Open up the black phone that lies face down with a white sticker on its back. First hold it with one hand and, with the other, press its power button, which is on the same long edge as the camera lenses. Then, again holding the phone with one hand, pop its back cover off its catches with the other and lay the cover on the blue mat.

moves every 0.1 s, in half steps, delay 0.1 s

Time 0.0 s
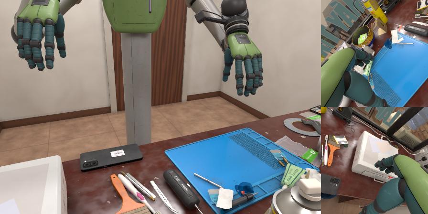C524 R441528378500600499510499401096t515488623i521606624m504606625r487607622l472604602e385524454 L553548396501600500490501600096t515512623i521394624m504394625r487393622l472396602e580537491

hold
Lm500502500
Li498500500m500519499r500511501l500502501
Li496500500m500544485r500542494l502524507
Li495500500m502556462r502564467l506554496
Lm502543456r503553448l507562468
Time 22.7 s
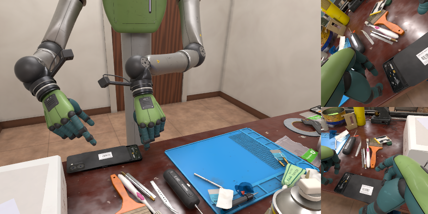C524 R455574378558579519531500405059t515496625i515597625m507544574r490540566l478539559e393544471 L493589382504600500469501595006t516468622i517439623m506455564r490457556l478459551e536544474

R461470515 L534502512t499517503m500501511
R477484508 L519502506r500502508
Ll500500502
Ll500500501
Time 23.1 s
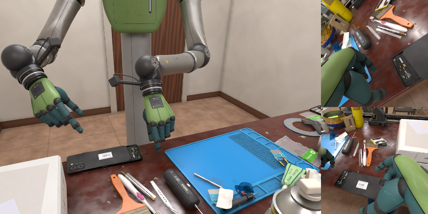C524 R448568380558579519531500405059t515496625i515597625m507544574r490540566l478539559e386543474 L498589384503600500469501595028t515482624i515423625m506456574r490460566l479461559e541546477

L500498500
R501502496499500503500 L505488502
R501506489498500507500 L513474506
R500510481496498512500 L527458512
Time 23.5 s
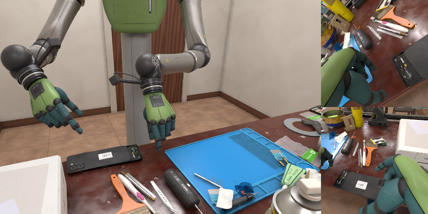C524 R448569379556581518531500405059t515496625i515597625m507544574r490540566l478539559e387543473 L500587385503600500469501595029t515484624i515423625m506456574r490460566l478461560e543546477

R499516473494496515500 L544444519
R499522471493496517500 L563440523
R499524471494498519500 L575440527
R500530475494498519500 L584446530e574490525
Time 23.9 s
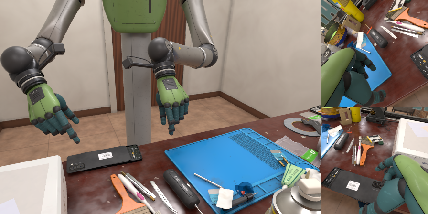C524 R447574373545588516533500406059t515496625i515597625m507544574r490540566l478539559e389540468 L512574390503600500469501595029t515484624i515423625m506456574r490460566l478461560e554545481

R500532477492496520500 L589454533
R500536481493498517500 L593462532
R502538487494498515500 L593466532
R501540491497498510500 L596470533
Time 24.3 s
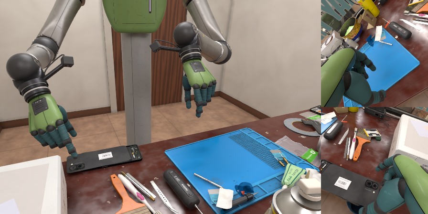C524 R446581369535593513535500406059t515496625i515597625m507544574r490540566l478539559e392539465 L529566396503600500469501595029t515484624i515423625m506456574r490460566l478461560e566543486

R500538494 L596472533
R499538498 L598474532e574470549
R500534500 L597478530
R500528500 L590482528
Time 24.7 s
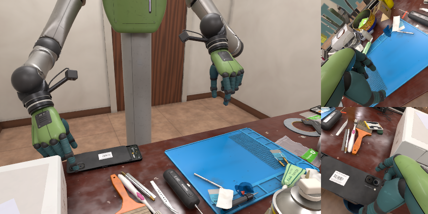C524 R447590368532594513536500407059t515496625i515597625m507544574r490540566l478539559e395540464 L553560404503600500469501595029t515484624i515423625m506456574r490460566l478461560e585537499

R499522498 L577486527
R500514500 L557490519
R500508500 L538494512
L519496506
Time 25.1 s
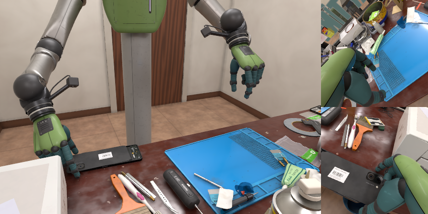C524 R447593368532594512536500407059t515496625i515597625m507544574r490540566l478539559e397540464 L566557409503600500469501595029t515484624i515423625m506456574r490460566l478461560e593532507

hold
R500504500
L500502500
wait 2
Rt500504500i500496500
Ri500495500
Rt500504500
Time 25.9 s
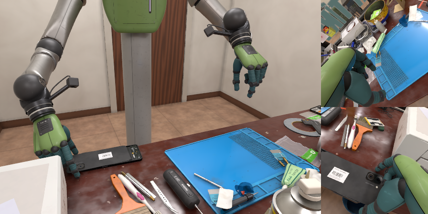C524 R447593367532594512536499407057t515498625i515597625m507544574r490540566l478539559e397540464 L566557409503600500469501595029t515484624i515423625m506456574r490460566l478461560e593532507

R501504502t500504500i500494500
Rt500504500i500493500
Rt500504500
Rt500504500i500492501
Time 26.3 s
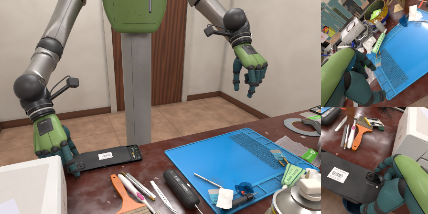C524 R447593367532594511535499407050t515503625i516592625m507544574r490540566l478539559e397540464 L566557409503600500469501595029t515484624i515423625m506456574r490460566l478461560e593532507

Rt500504500i499492501
Rt500503500i500493501
Rt500510500i500486500m500500498r500500498l501500498
Rt501518500i501479500m500500497r500500497
Rt501519499i501478499m500500497l501501497
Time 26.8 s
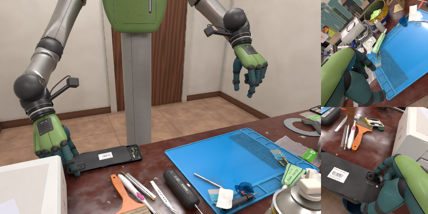C524 R447593367532594511535499407047t515505624i515590625m507544573r490540565l479539558e397540464 L566557409503600500469501595029t515484624i515423625m506456574r490460566l478461560e593532507

Rt501519499i501478499m500500497r500500497
Rm500500497r500500497l501500498
Rm500500497l500500498
R499500503m500500497r500500497l500500498
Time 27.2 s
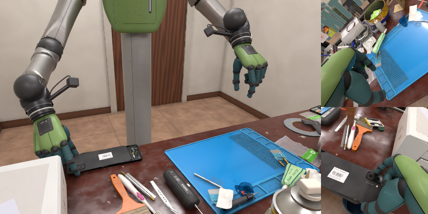C524 R447593367532594511535499407046t515506625i515590625m507544569r490540561l479540555e397540464 L566557409503600500469501595029t515484624i515423625m506456574r490460566l478461560e593532507

R499494503
R500486500m500500497r500501497l500501498
R501480497
R502478495m500500497l500501498
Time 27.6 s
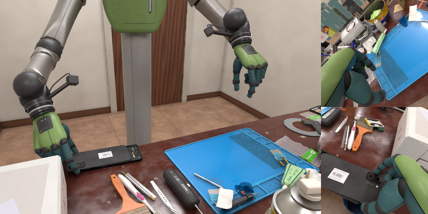C524 R447590367532594512536500407046t515505625i515589625m507544565r490541558l479541553e396540464 L566557409503600500469501595029t515484624i515423625m506456574r490460566l478461560e593532507

R501480496m500501498r499501498
R501486496
hold
hold
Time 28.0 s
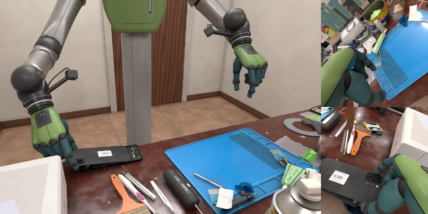C524 R447587367532594512536500407047t515505625i515589625m507545563r490542556l478541552e396539463 L566557409503600500469501595029t515484624i515423625m506456574r490460566l478461560e593532507

Rm500500499r500502499l500501499
hold
R493502498
R486506496
R477510495
R475514494
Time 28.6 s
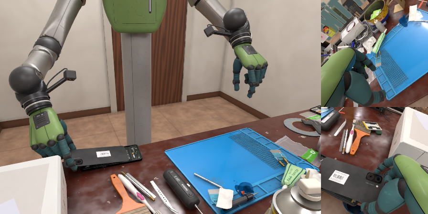C524 R445588366532594512536500407047t515505625i515589625m507545562r490543556l478542551e395539463 L566557409503600500469501595029t515484624i515423625m506456574r490460566l478461560e593532507

R479516494
R485516494
R490514497
R496510499
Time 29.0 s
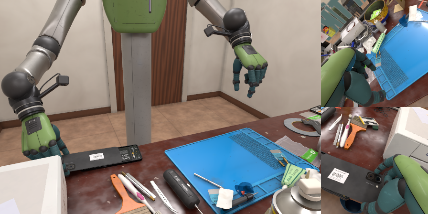C524 R441592365532594512536500407047t515505625i515589625m507545562r490543556l478542551e395538462 L566557409503600500469501595029t515484624i515423625m506456574r490460566l478461560e593532507

R500506500
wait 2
Rt500515500i501484500
Rt500505500i500495500
Rt500499500i500501500
Rt500499500
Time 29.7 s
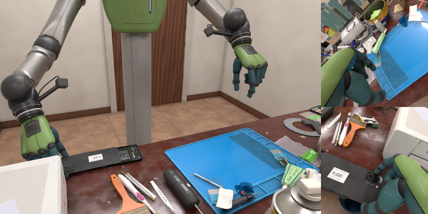C524 R441593365532594512536500407049t515503624i515590625m507545562r490543556l478542551e395538462 L566557409503600500469501595029t515484624i515423625m506456574r490460566l478461560e593532507

Rt500499500i500502500
Rt500498500i500503500
Rt500495500i500506500m500500502r500499501l500499501
Rt500494500i500508500m500499506r500499502l501497503
Ri500507500m500498507r500498506l501498505
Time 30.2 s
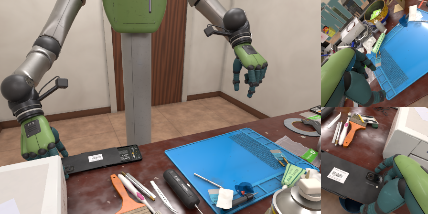C524 R441593365532594512536500407055t515500624i515594625m507545563r490543556l478542551e395538462 L566557409503600500469501595029t515484624i515423625m506456574r490460566l478461560e593532507

Ri500504500m500499507r500499504l500499503
Ri500501500m500500506r500497504l500501504
Ri500498500r500499505l500499504
Ri500497500l501499504
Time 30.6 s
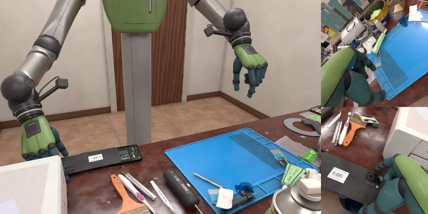C524 R441593365532594512536500407060t515496624i515599625m507543573r490540562l478540557e395538462 L566557409503600500469501595029t515484624i515423625m506456574r490460566l478461560e593532507

R507498502m500500501
R514500504r500500502
R522500507500498500500r500500501
R524500509
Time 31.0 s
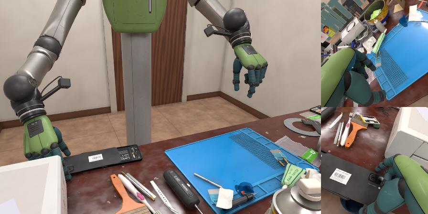C524 R443593366532594512536500407059t515496624i515597625m507543574r490540566l479539559e396539463 L566557409503600500469501595029t515484624i515423625m506456574r490460566l478461560e593532507

R522504507500498500500
R514506504
hold
hold
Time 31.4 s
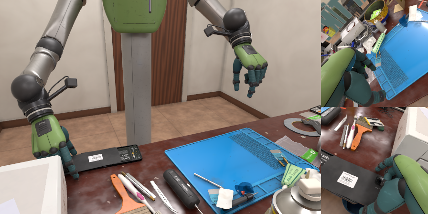C524 R446593366532594512537500407059t515496624i515597625m507543574r490540566l479539559e397539463 L566557409503600500469501595029t515484624i515423625m506456574r490460566l478461560e593532507

hold
R501504504t500505500i500494500
hold
Rt500505500i500493500
Rt500505500i500493501
Rt500505500i500492501
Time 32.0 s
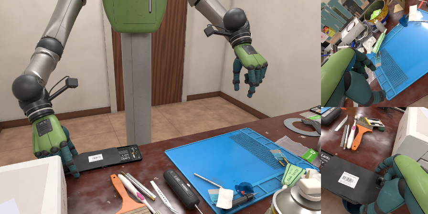C524 R447593367532594512537499407052t515501624i515594625m507543574r490540566l479539559e397540463 L566557409503600500469501595029t515484624i515423625m506456574r490460566l478461560e593532507

Rt500505500
Rt500505500
hold
Rt500511500i500487500m500500498r500501498l500500498
Rt501518500i501479500m500500497r500500497
Rt501518499i501478500m500500497l501500497
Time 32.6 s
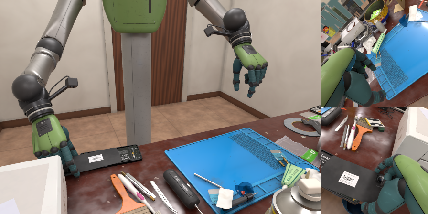C524 R447593367532594512537499407046t515506624i515591625m507543572r490540564l479539558e397540463 L566557409503600500469501595029t515484624i515423625m506456574r490460566l478461560e593532507

Rt501519499i501478500m500500497r500500497
R499504503i501478499m500500497r500500497l501501497
R499498503m500500497
R499492503m500500497r500500497l500500498
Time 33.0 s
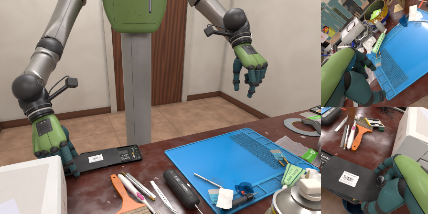C524 R446593367532594512537499407045t515507625i515590625m507543569r490540561l479540555e397540463 L566557409503600500469501595029t515484624i515423625m506456574r490460566l478461560e593532507

R500482500m500500497l500500498
R499478498t501520497i501480498m500500497r500501497l500500498
R501470496
R502470495i501481498m500501498l500501499
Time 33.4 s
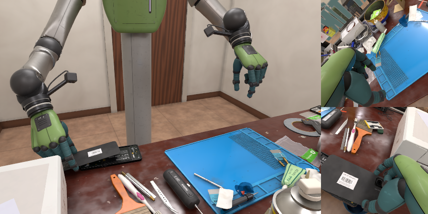C524 R446589367532594513537500407039t515510625i515585625m507544565r490540558l479540553e396539463 L566557409503600500469501595029t515484624i515423625m506456574r490460566l478461560e593532507

R501482496m500501498r499501498l500501499
R499494498
hold
Rm500501499r500502499l500501499
R502498499
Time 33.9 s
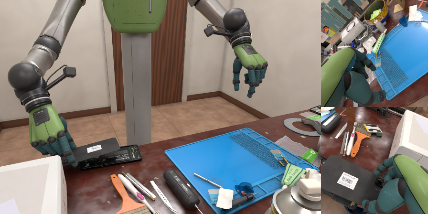C524 R447585366532594513537500407039t515510624i515585625m507545563r490542556l478541551e396538462 L566557409503600500469501595029t515484624i515423625m506456574r490460566l478461560e593532507

R509494501
R518490502
R531488504
R542484505
